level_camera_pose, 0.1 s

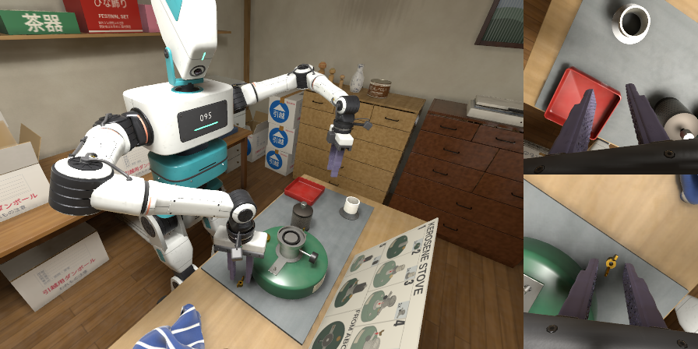R -31 628 438, 0 100 0, -98 0 17, 34. L 301 499 826, 0 100 0, 4 0 -100, 42. Base. Camera 682, 3 54 84, 100 -5 0
R492657359500600500402500517034 L575625456500600500504500400042 B500500500

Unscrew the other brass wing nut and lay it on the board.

R494645360500600500403500523034 L575625457500600500504500400042
